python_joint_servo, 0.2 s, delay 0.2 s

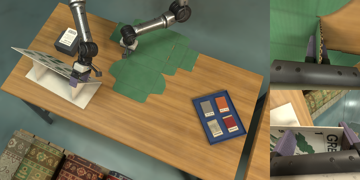R joints 77 -3 -109 34 53 -43 -19, 785 -40 224, 70 -7 -71, 71 -8 70, 94. L joints 16 10 -43 90 18 -94 40, 416 69 27, 0 0 -100, -4 -100 0, 3. Torso joints 498. Base. Camera 1195 455 1449, -36 -16 -92, -39 92 -1
right.servo_j([1.340, -0.046, -1.911, 0.596, 0.920, -0.746, -0.332])
right.gripper.move(0.094)
left.servo_j([0.277, 0.181, -0.752, 1.563, 0.322, -1.645, 0.694])
left.gripper.move(0.003)
torso.move(0.498)
base.move(0.000, 0.000, 0.000)

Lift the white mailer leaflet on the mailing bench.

right.servo_j([1.336, -0.003, -1.939, 0.678, 0.852, -0.699, -0.288])
left.servo_j([0.383, 0.129, -0.691, 1.378, 0.338, -1.609, 0.695])
left.gripper.move(0.000)
